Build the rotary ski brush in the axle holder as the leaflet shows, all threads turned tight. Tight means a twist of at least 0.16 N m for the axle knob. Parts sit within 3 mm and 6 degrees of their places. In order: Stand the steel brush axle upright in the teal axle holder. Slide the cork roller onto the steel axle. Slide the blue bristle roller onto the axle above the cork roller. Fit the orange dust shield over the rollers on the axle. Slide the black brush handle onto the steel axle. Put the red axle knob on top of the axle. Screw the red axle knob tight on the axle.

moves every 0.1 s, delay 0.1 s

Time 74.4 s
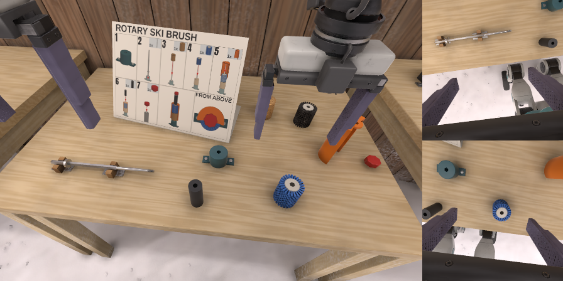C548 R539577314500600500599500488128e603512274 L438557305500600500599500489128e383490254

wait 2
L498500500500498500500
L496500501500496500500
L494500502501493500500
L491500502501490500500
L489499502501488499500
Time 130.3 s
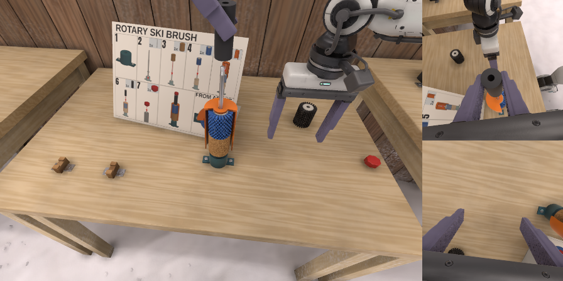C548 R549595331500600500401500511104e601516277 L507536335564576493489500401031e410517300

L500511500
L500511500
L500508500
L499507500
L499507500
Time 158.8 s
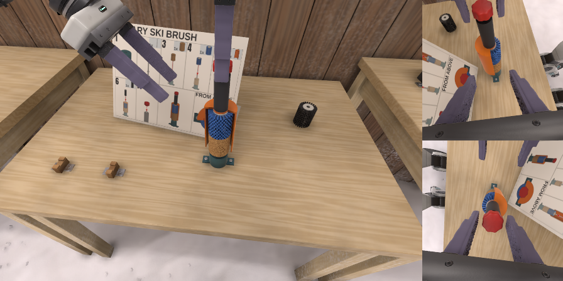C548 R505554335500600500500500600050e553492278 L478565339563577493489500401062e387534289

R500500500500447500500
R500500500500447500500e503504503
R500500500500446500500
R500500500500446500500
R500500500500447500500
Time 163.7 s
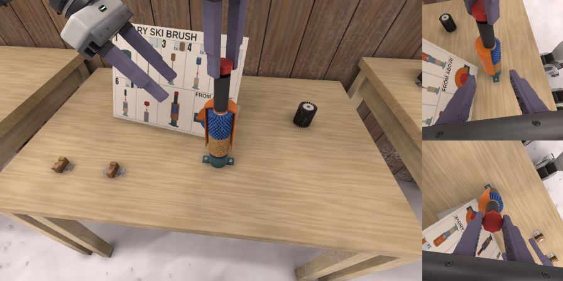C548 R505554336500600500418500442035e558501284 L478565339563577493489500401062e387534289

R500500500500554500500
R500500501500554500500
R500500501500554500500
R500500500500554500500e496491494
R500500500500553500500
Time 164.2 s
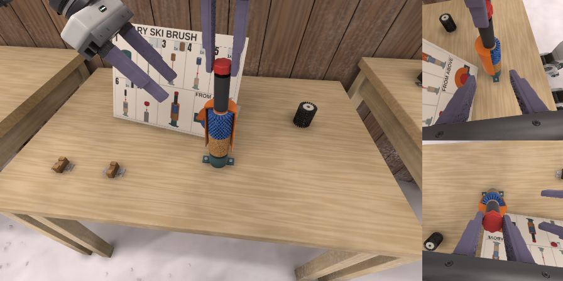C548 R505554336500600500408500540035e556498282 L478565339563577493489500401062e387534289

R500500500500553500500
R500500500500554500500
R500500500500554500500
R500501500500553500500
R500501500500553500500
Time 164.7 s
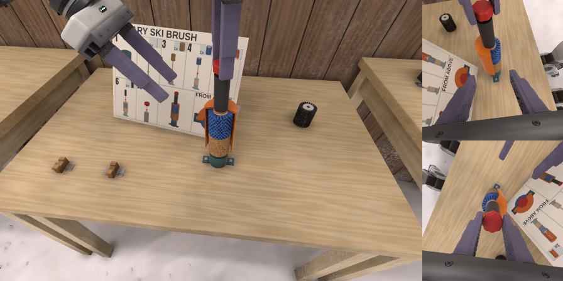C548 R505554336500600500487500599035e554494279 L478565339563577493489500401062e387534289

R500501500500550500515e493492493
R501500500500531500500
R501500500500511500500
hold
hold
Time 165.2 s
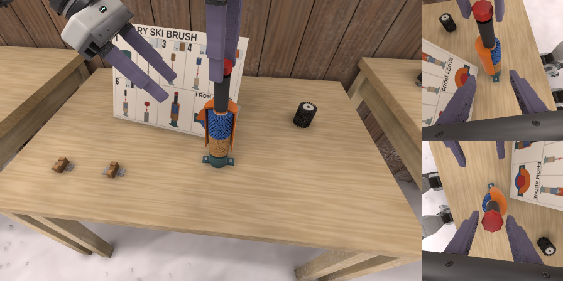C548 R505555335500600500544500590050e551491277 L478565338563577493489500401062e387534289

hold
R500500500500478500500
R500500500500456500500
R500500501500449500500
R499500501500449500500
R499501500500449500500
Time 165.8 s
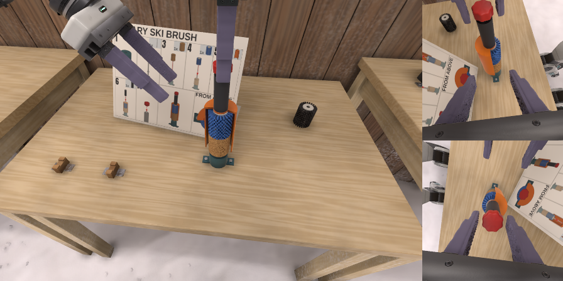C548 R505554336500600500493500600050e553493279 L478565339563577493489500401062e387534289

R500500500500449500500
R501500500500449500500
R500500500500449500500
R500500500500449500500e503504503
R500500500500449500500
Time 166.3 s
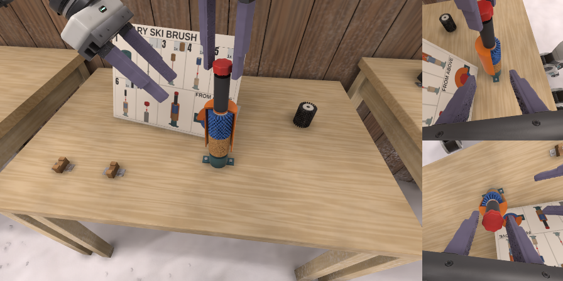C548 R505555336500600500413500549050e556497282 L478565339563577493489500401062e387534289

R500500499500449500500
R500501500500449500500
R500500500500449500500
R500500500500449500500
R500500500500449501500
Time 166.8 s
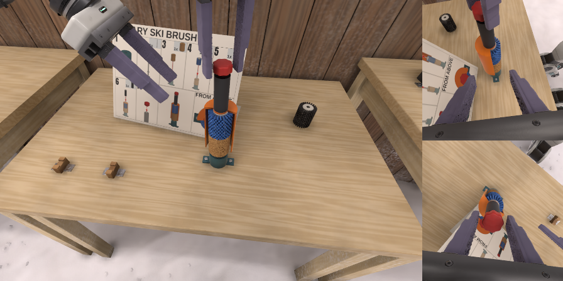C548 R505555336500600500411500455050e558500284 L478566338563577493489500401062e387534289

R500500500499449500500
R500500500500449500500e499504502
R499500500500449500500
R500500500500449500500
R500500500500449500500
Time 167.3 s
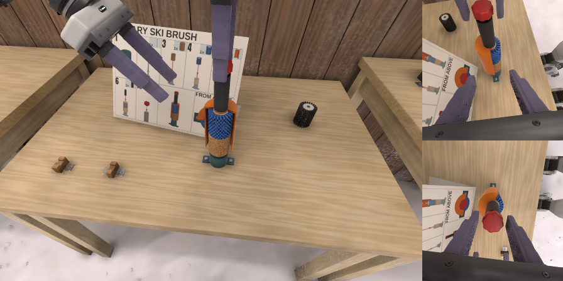C548 R505554336500600500487500401050e558503285 L478565339563577493489500401062e387534289

R500500500500449500500
R500500500500448500500
R500501500500449500500
R500500500500449500500
R500500500500449500500e499501501
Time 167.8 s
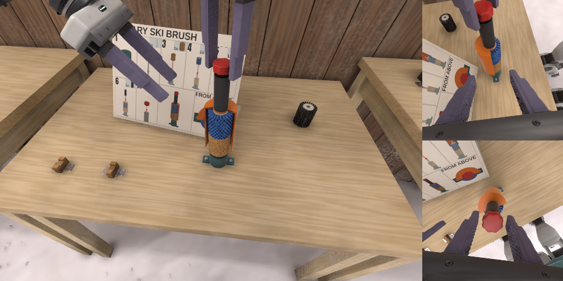C548 R505554336500600500576500435050e559506287 L478565339563577493489500401062e387534289

R500500500500449500500
R500500500500449500500
R500500500500452500500
R500500500500471499500
R500500500500490499500
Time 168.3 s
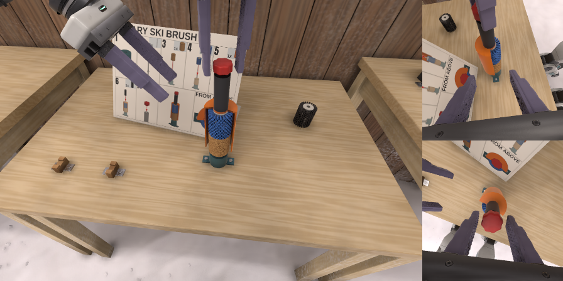C548 R505554336500600500597501525050e559508288 L478565338563577493489500401062e387534289

hold
R500500500500500500480
hold
hold
hold
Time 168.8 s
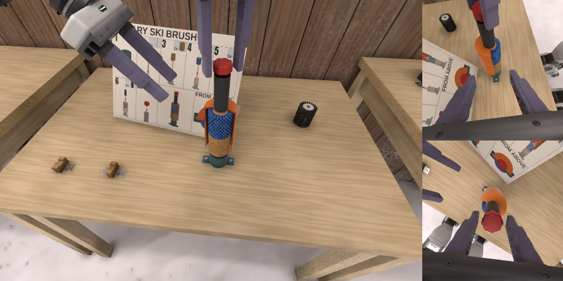C548 R505554336500600500594500533044e558508288 L478565339563577493489500401062e387534289

hold
hold
R500500500500500500494
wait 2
R500500500500522500500
R500500500500544500500
R500500500500551500500
R500500500500551500500
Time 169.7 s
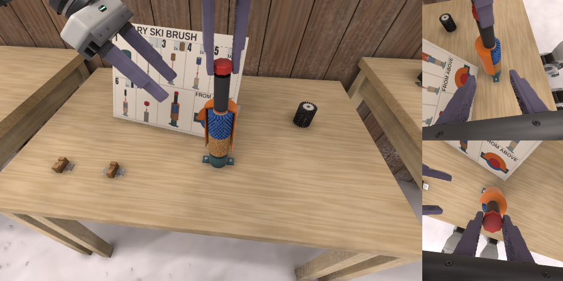C548 R505554336500600500600500501035e558508288 L478565339563577493489500401062e387534289

R500500500500552500500
R500500500500552500500
R500500500500551500500e501492496
R500500500500551500500
R500500500500551500500
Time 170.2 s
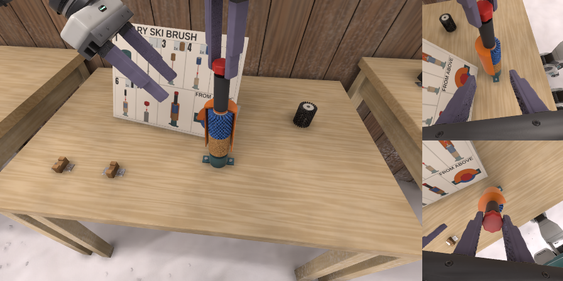C548 R505555336500600500556500417035e558505287 L478565339563577493489500401062e387534289

R500500500500551500500
R500500500500552500500
R500500500500552500500
R500500500500551500500
R500500500500551499500
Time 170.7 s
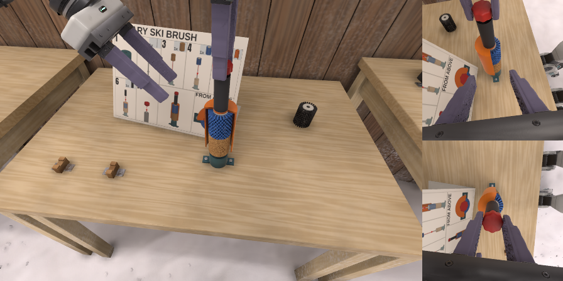C548 R505555336500600500462500408035e558503285 L478565339563577493489500401062e387534289

R500500500500552499500
R500500500500552500500e497492495
R500500500500551500500
R500500500500551500500
R500500501500551500500
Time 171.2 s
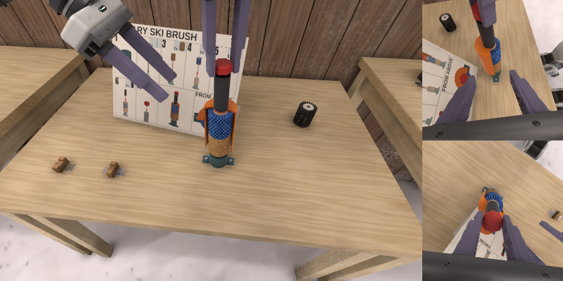C548 R505554335500600500402500481035e557499283 L478565339563577493489500401062e387534289

R500500501500551500500
R500501500500552500500
R500501500500552500500
R500500500500551500500e494491494
R500500500500551500500
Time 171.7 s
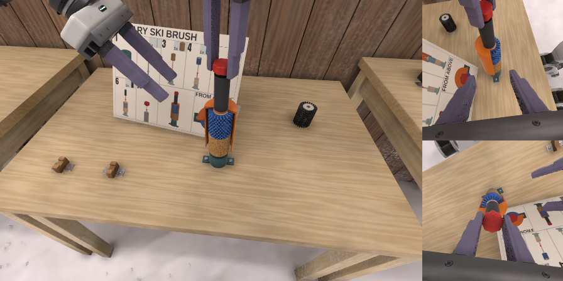C548 R505555336500600500430500571035e556496281 L478565339563577493489500401062e387534289

R500500500500551500500
R501500500500548500500
R501500500500530500500
R501500500500511500500
hold
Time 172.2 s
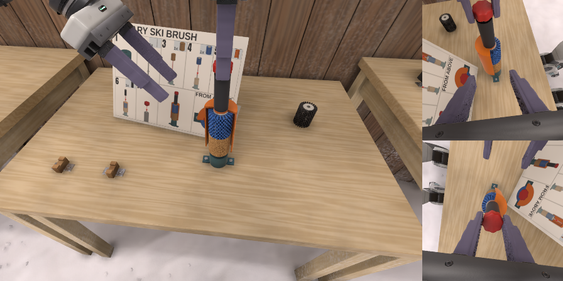C548 R505555336500600500505500600035e554492278 L478565338563577493489500401062e387534289

hold
R500500500500490500500
R500500500500480500500
R500500497501485499500
R500500494503495499500
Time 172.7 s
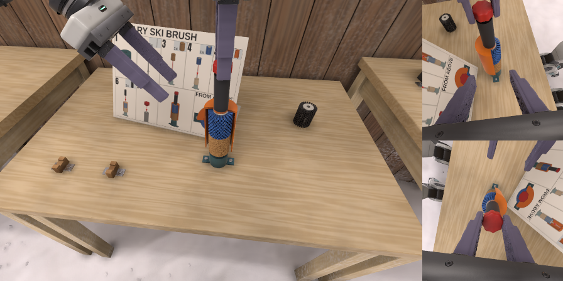C548 R505555335500600500492500600034e554493279 L478565338563577493489500401062e387534289

R500500498501499500500
R500500504498500500500
R500500504498500500500
hold
hold
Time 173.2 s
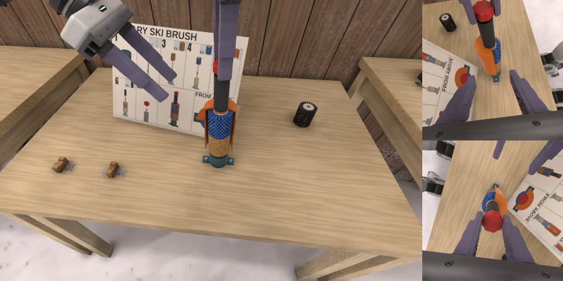C548 R505555335500600500487500599034e554493278 L478565338563577493489500401062e387533289

hold
R500500500500500500527
hold
hold
hold
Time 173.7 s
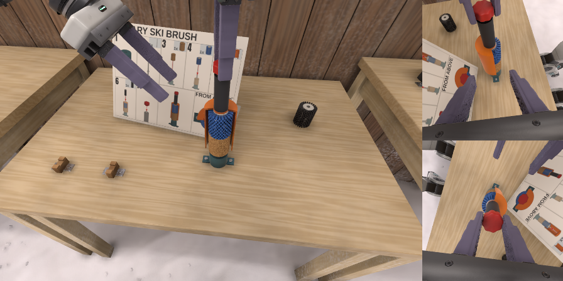C548 R505555335500600501487499599035e554493278 L478565339563577493489500401062e387534289

hold
hold
R500499500
R500493500
R500486500
R505482501
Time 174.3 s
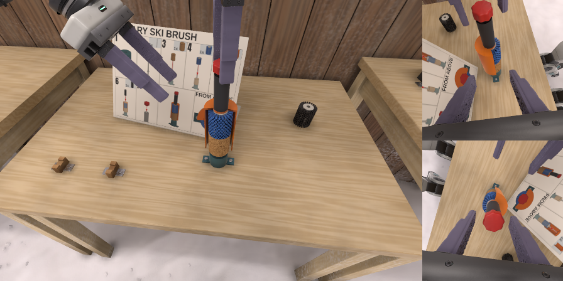C548 R505553335500600501487499599061e554493278 L478565338563577493489500401062e387534289

R511483502
R521495504
R531510506
R539525510
R542533514
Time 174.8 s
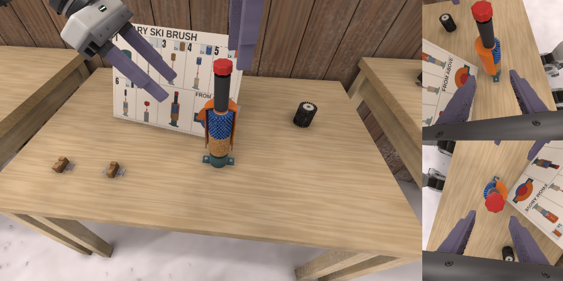C548 R514549337500600501487499599061e560491277 L478565339563577493489500401062e387534289

R541534515e527510504
R537530513e522509503
R526522509
R516513506
R507506503
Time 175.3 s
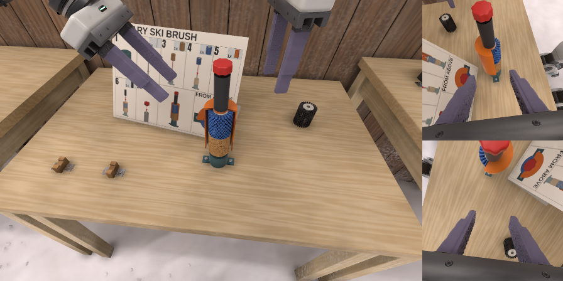C548 R534566344500600501487499599061e574496279 L478565339563577493489500401062e387534289

hold
R500500500
hold
hold
hold
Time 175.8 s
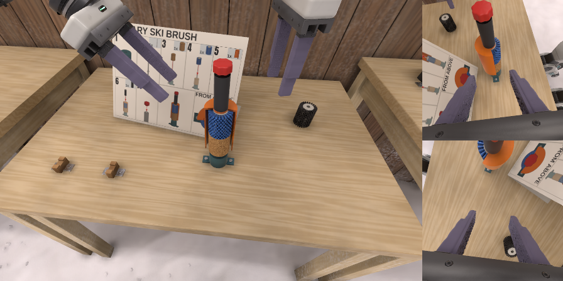C548 R536567344500600501487499599061e575497280 L478565339563577493489500401062e387534289

hold
hold
hold
hold
hold
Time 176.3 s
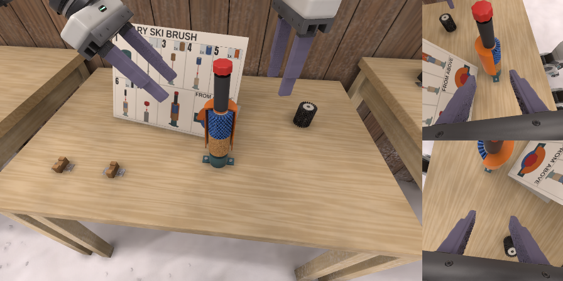C548 R536567344500600501487499599061e575497280 L478565339563577493489500401062e387534289

done
